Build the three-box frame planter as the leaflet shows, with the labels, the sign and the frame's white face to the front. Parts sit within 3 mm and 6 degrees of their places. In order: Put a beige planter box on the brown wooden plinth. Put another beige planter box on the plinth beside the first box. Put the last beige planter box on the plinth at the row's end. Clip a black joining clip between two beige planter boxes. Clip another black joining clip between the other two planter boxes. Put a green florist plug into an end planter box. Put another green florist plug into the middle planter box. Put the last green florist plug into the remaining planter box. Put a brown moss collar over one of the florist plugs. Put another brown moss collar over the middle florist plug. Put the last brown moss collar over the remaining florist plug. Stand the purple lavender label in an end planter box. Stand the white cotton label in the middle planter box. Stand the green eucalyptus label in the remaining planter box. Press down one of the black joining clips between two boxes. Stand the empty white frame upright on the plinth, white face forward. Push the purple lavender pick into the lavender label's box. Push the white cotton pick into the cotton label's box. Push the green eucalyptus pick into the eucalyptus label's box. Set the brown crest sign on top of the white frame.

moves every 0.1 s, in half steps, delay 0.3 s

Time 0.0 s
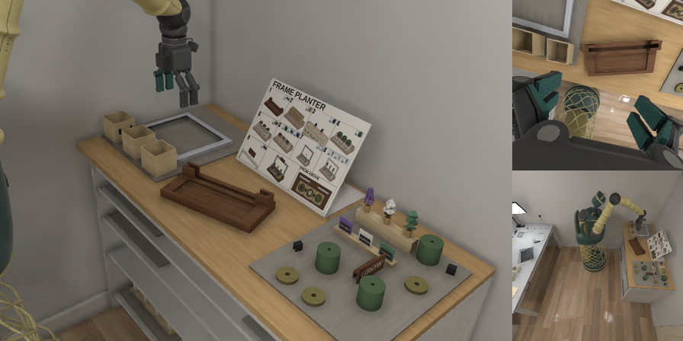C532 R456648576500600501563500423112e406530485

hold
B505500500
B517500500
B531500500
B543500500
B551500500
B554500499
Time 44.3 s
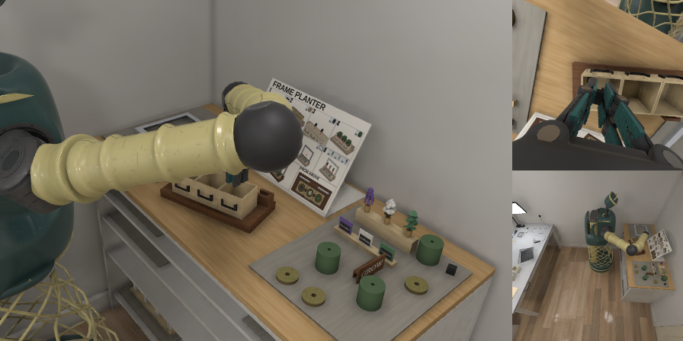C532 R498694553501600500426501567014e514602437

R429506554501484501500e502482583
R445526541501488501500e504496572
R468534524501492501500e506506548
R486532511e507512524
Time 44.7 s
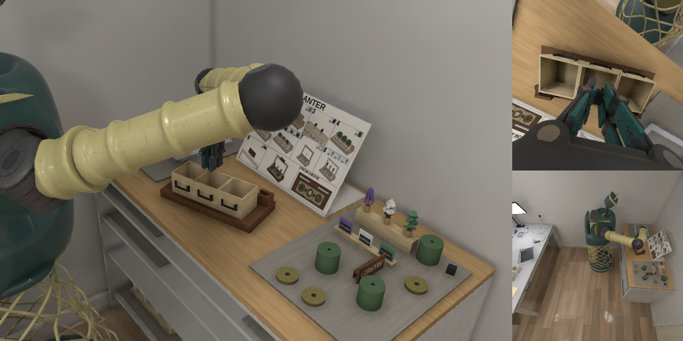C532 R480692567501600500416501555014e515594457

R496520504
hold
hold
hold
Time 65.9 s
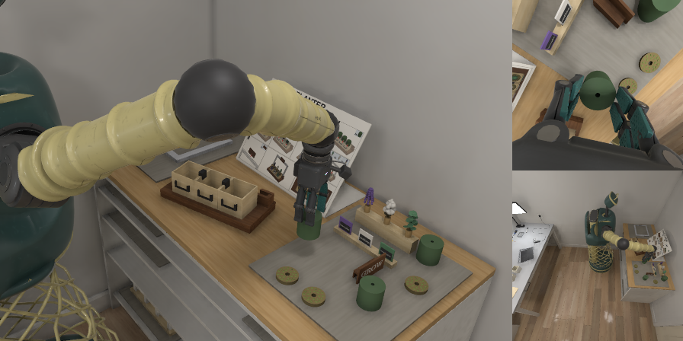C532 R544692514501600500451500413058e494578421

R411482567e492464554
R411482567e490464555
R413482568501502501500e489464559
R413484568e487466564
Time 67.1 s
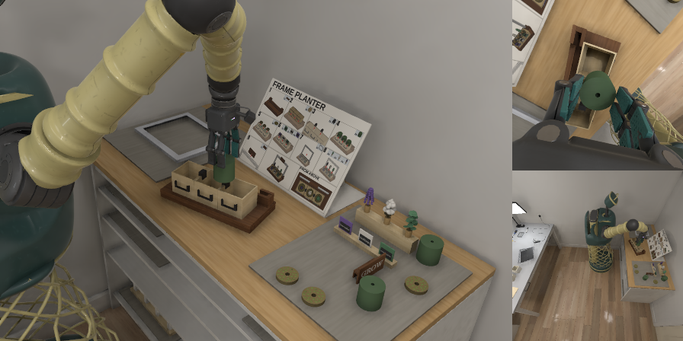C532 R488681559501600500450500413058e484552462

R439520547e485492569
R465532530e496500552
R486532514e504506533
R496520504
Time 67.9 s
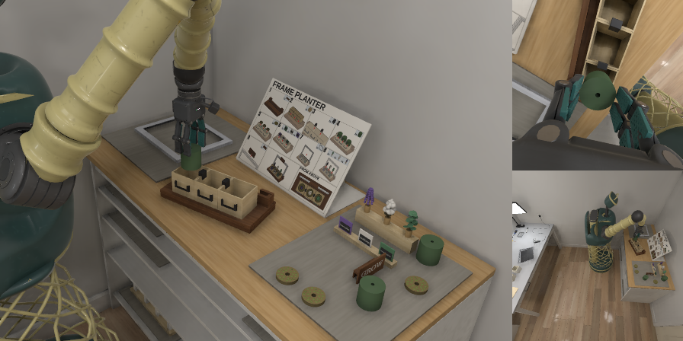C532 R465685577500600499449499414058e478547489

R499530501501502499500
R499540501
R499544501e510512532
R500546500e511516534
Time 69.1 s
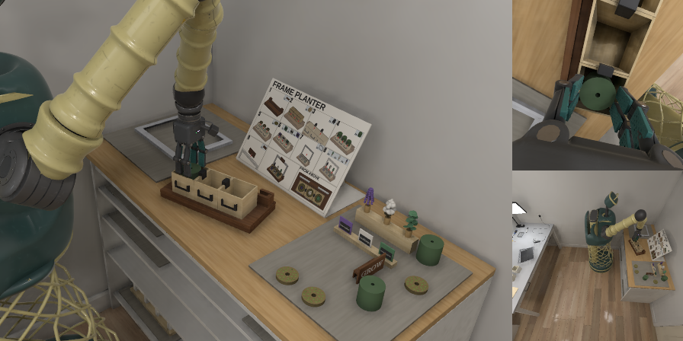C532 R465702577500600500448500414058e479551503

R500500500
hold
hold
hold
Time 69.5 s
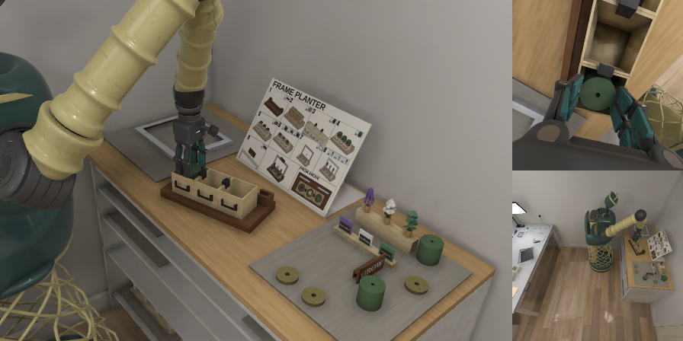C532 R465702577500600500448500414061e479551503

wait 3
R500496500
R500482500
R500468500e503494469
R506460494e506492458
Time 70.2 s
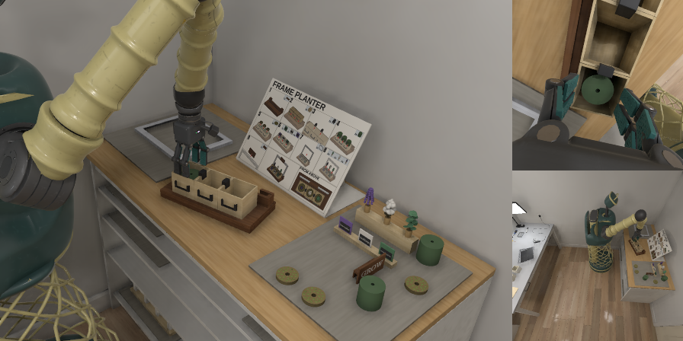C532 R465702577500600500448500414073e479551503

R514462486e506492452
R528470474e510496445
R542480463500500500506e517504435
R559490449e524510425
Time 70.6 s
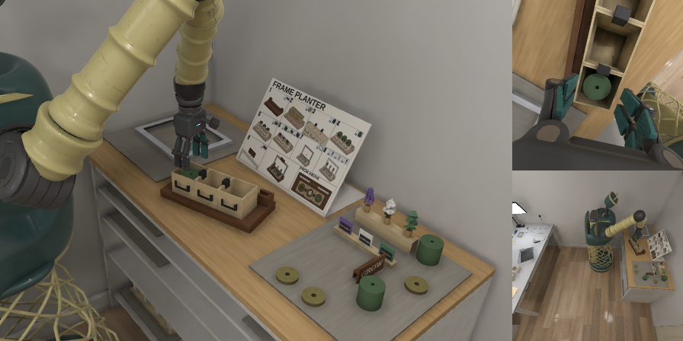C532 R466695576500600500448500414073e479550497

R573498438e528516418
R582502432e527520414
R580504430499498499500e524522414
R579504432499498499500e520524415
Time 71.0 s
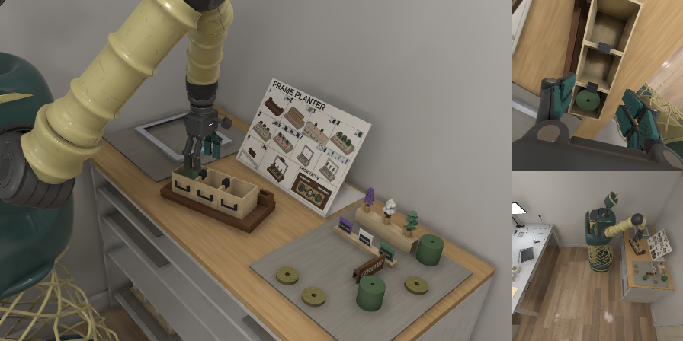C532 R476691566500600501449501414079e482550482

R579504432e517524418
R580504430e512526419
R580504433e510528422
R580502433e507530425
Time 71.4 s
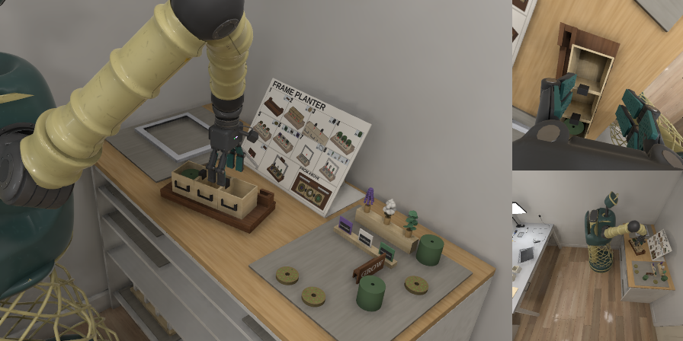C532 R494692551499600501449501414079e488556462

R580502430499498499500e505530426
R580502430e503530432
R582504432e501532436
R582504432e500532441
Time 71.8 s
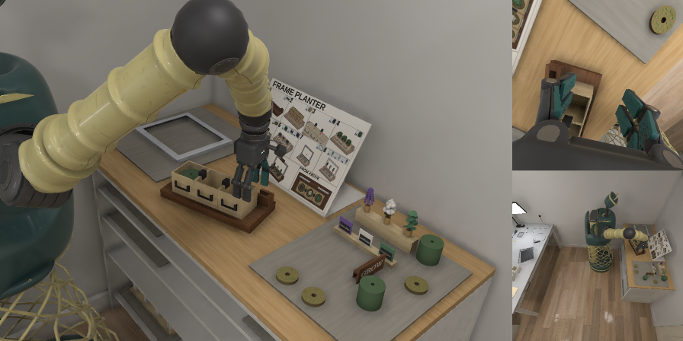C532 R511693535499600501450501414079e491563443

R582502432e500532443
R582502432e500532449
R582502429e498532453
R582504429499498499500e500532458
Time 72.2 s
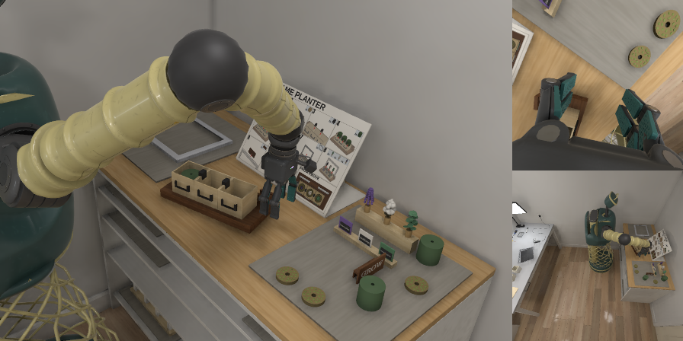C532 R529694519499600501450501413079e491571427

R580502433e500530463
R580502433e501530467
R582502432e503532469
R580502430e504530476
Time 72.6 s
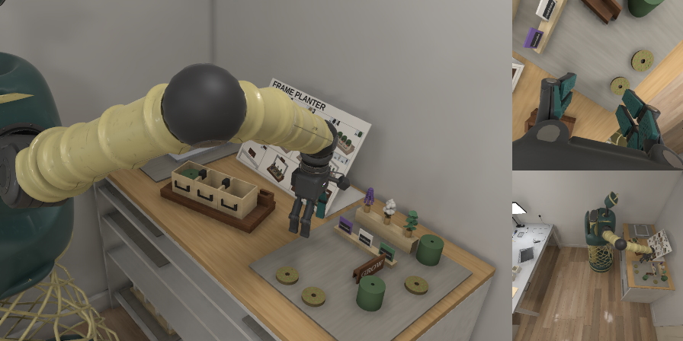C532 R547695504499600501451501413079e491579415

R582502429e506530480
R580502433e507528484
R578506436e511530489
R566520445499498499500e514530494
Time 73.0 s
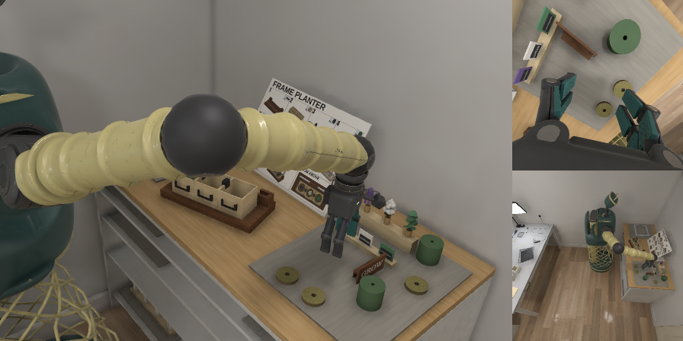C532 R564696488499600501451501413079e491587407

R549534459e517528500
R528536477e514522503
R511530491e510512504
R501516501e504504504
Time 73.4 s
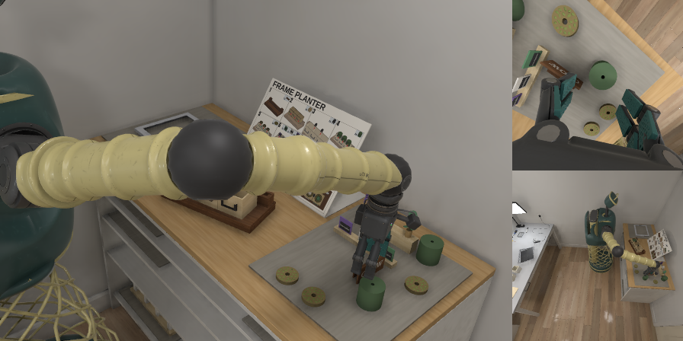C532 R579700474498600501452500412079e494594404

Re501502501
R496496504
hold
R497496503
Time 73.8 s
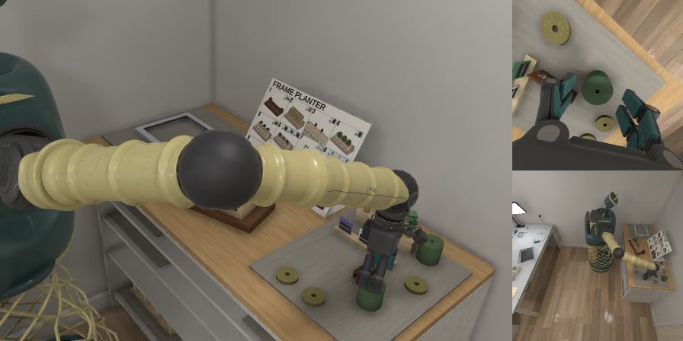C532 R582706472499600501452500412079e496598405

hold
R497498503
hold
hold
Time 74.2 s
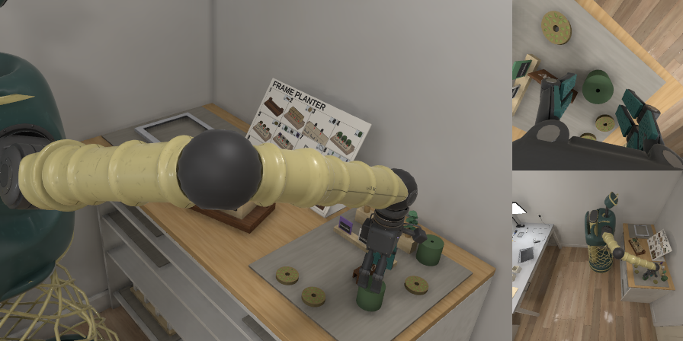C532 R582705472499600501452500412079e496597405

hold
hold
hold
Re500484511
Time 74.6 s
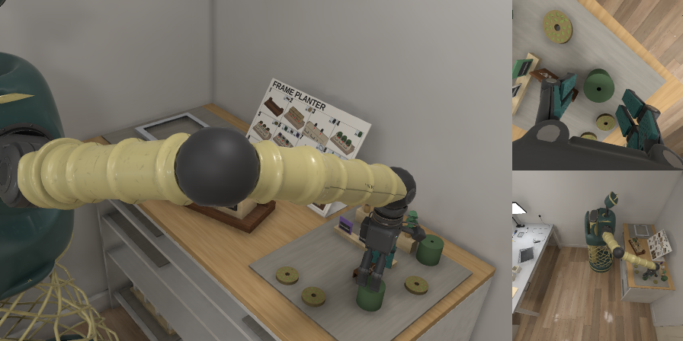C532 R582705473500600501452500412079e496597405

Re499456535
Re499440552
Re499440558
Re500446559
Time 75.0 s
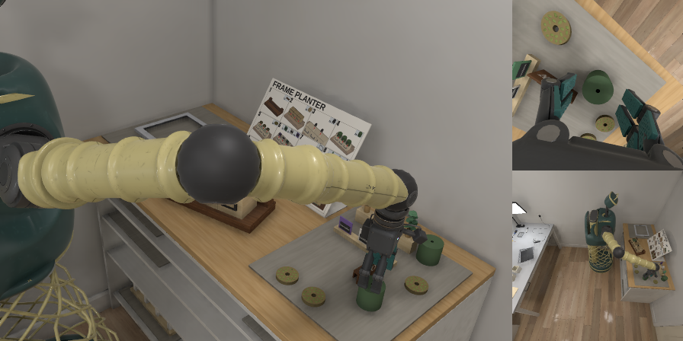C532 R582706472499600501452501412079e496596406

Re500454559
Re502462558
Re504468558
Re504472558
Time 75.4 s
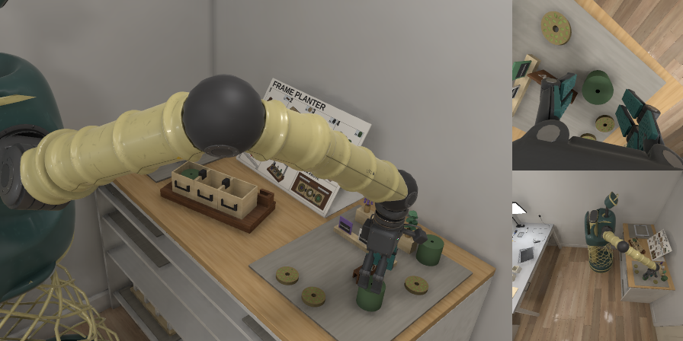C532 R582706472499600501452501412079e496582419

Re503474559
Re503476559
Re502476561
Re500478562
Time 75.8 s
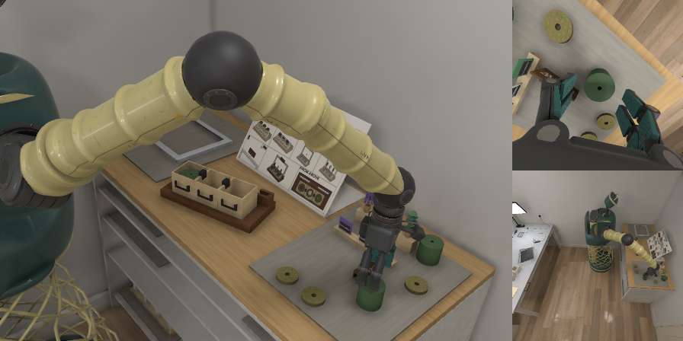C532 R581705473500600501452500412079e495573433

Re499478564
Re499482564
Re499486564
Re500490562
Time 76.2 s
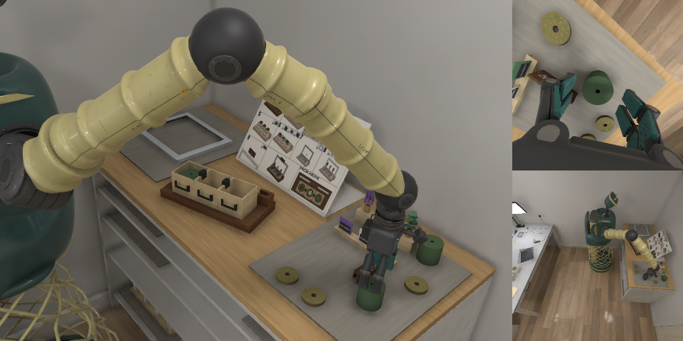C532 R582706472499600501452501412079e496568447

Re500492551
hold
hold
hold
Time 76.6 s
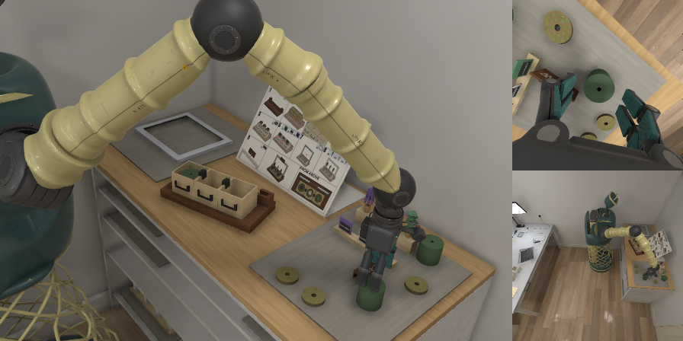C532 R582705473500600501452500412079e496564461

R497510503499500499500
R499522501
R497526500
R499522499
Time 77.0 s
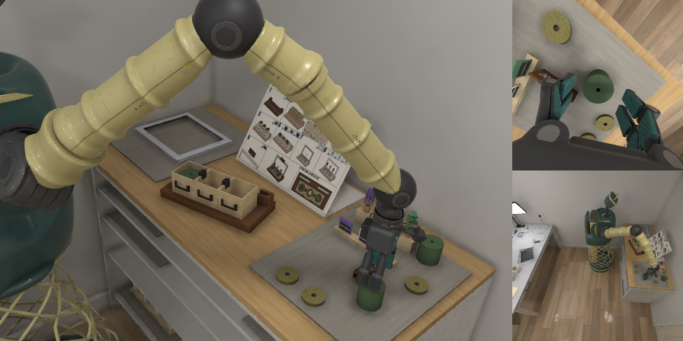C532 R582706472500600501452501412079e496564464

R497512500
R499502501
hold
R499498501500500500469
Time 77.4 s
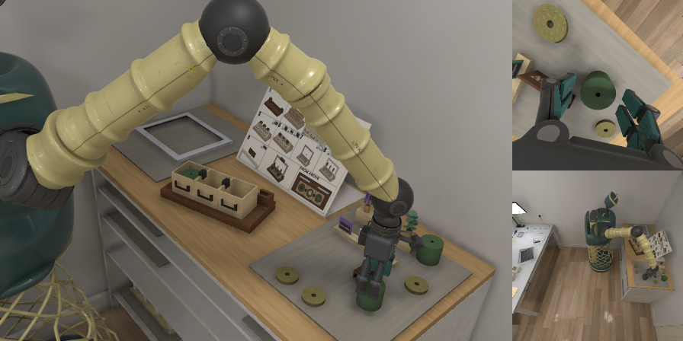C532 R582711472500600500452500412079e498566465

hold
hold
hold
hold
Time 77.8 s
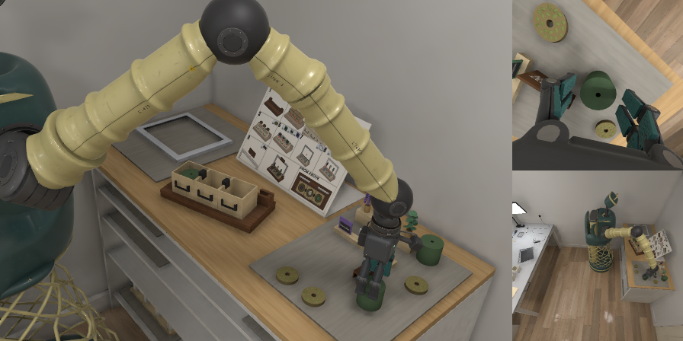C532 R582711472500600500452500412074e499567465

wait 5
R499500499
hold
hold
R500500500
hold
R500496500
R499480501
R497458503
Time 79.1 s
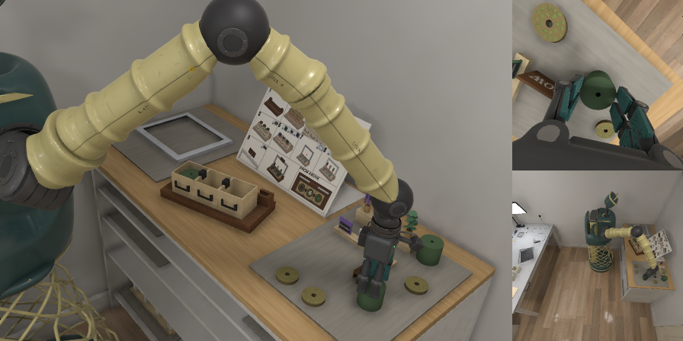C532 R582711472500600500452500412057e499567465

R489434509
R475422520
R453436541500502500500
R434458561
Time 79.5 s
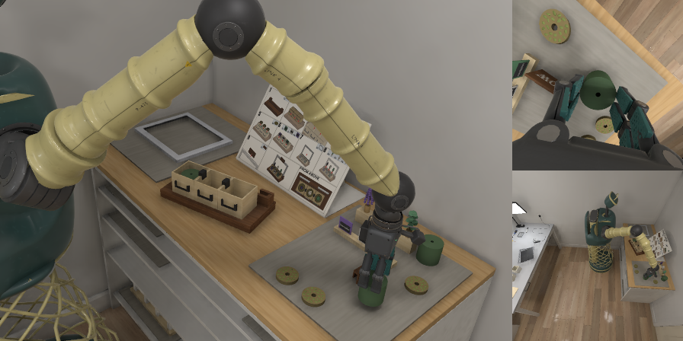C532 R582705472500600500452500412057e496564464

R425476570
R424482571e455462540
R424484571e455464537
R422486570e455468540
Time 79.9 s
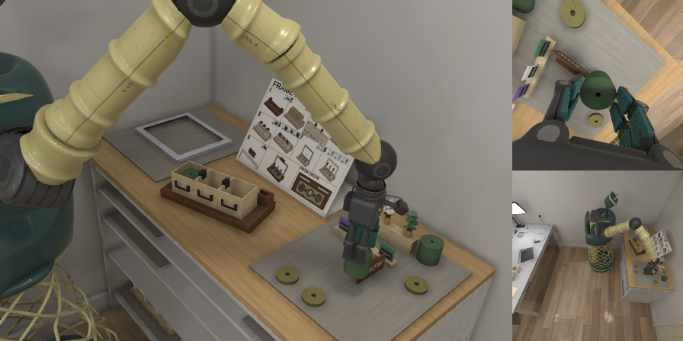C532 R571693483501600500451501413057e486553470

R422486570e453470541
R424486571e453470541
R424486571500502500500e453472541
R424484571e449474540
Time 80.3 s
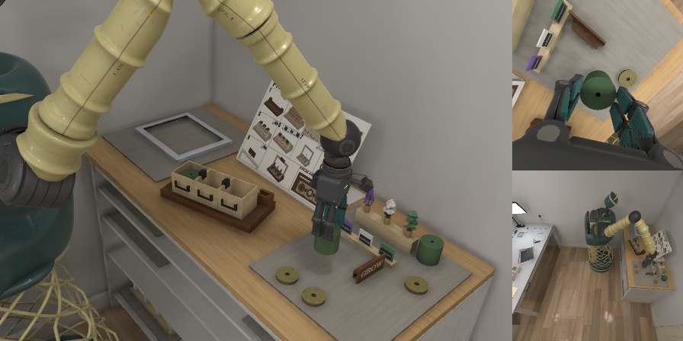C532 R554690498500600500451500413058e475544479

R424484571
R422486572
R424486571500500503500
R424484571
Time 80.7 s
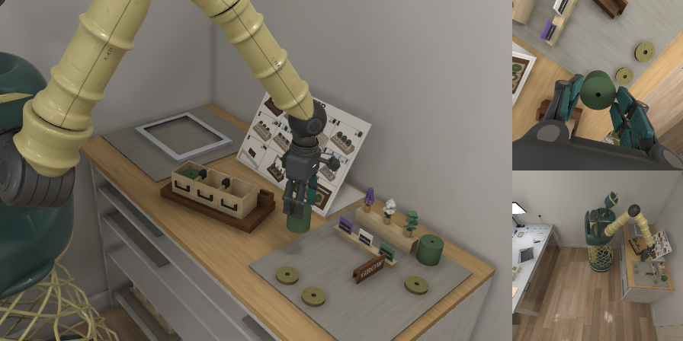C532 R537687514501600500450501413058e464538490

R422486570501502501500
R424486571
R424484571
R424486571e446488526
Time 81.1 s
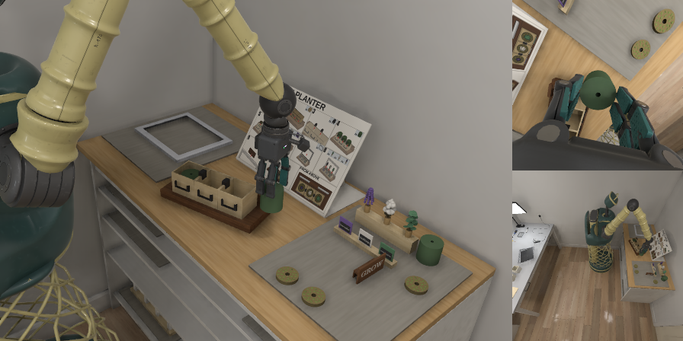C532 R521684530500600499450500413058e451533500

R424486571
R425484572
R424486571
R427490568501502501500
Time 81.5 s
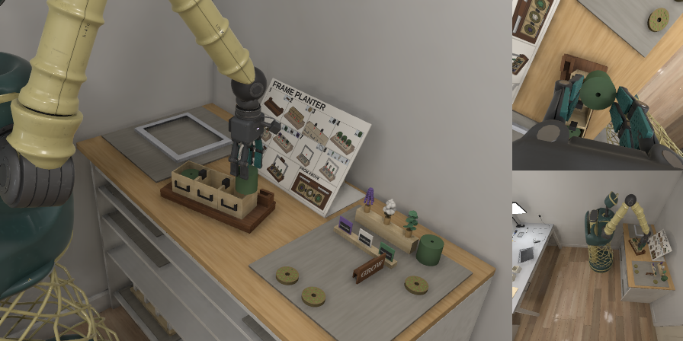C532 R504681546501600500449500414058e438530509

R438506560
R452524548
R473532530
R490530513
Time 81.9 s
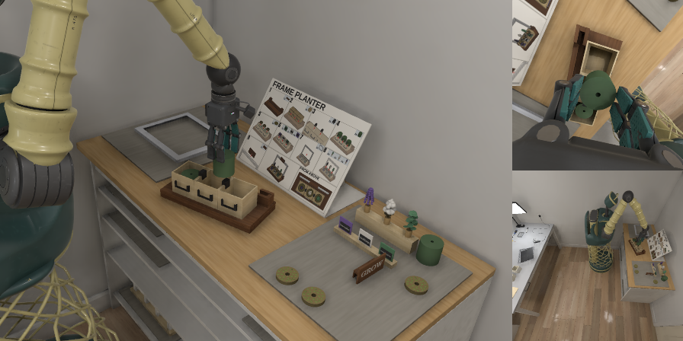C532 R488678561501600499449500414058e424529517

R497518503
hold
hold
hold
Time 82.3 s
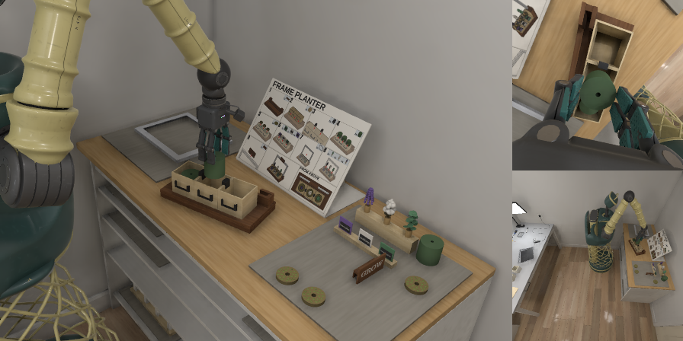C532 R482685567500600500449500414058e423531523

hold
hold
R501500499
hold
hold
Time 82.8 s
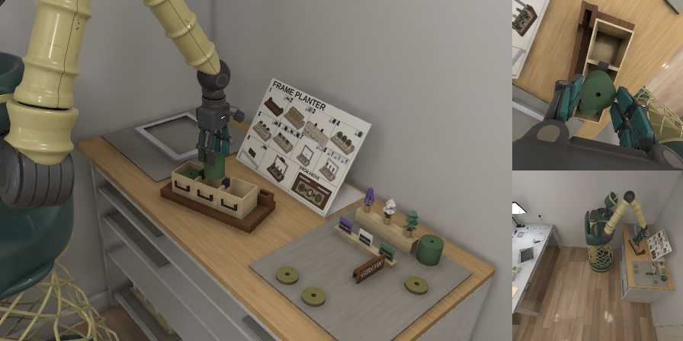C532 R482685567500600500449500414057e424532523

hold
R499514501
R496530501
R499542501501498501500
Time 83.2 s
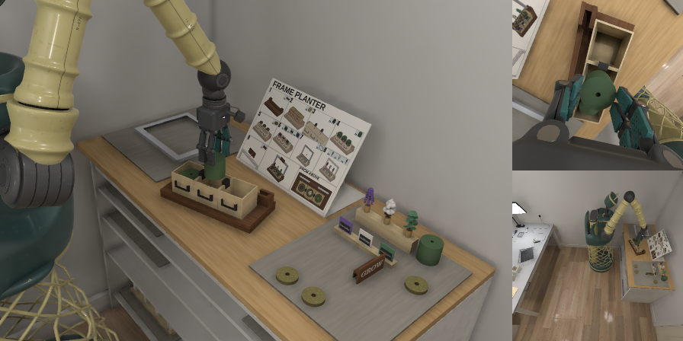C532 R483685566500600500449500414057e424532523

R500544500
R499546499500500500500
R499544499
R499538501
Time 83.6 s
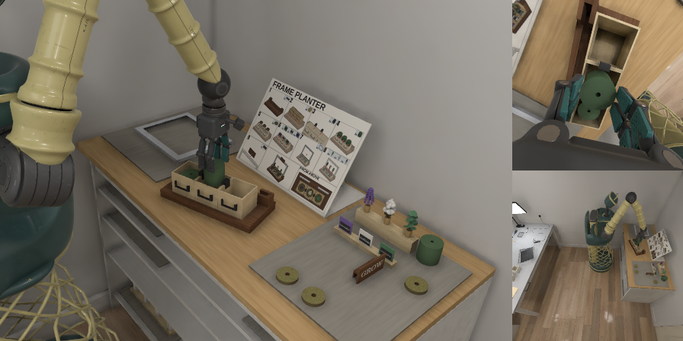C532 R482692567499600501449500414058e428534526

R500528500
R500514500
hold
hold
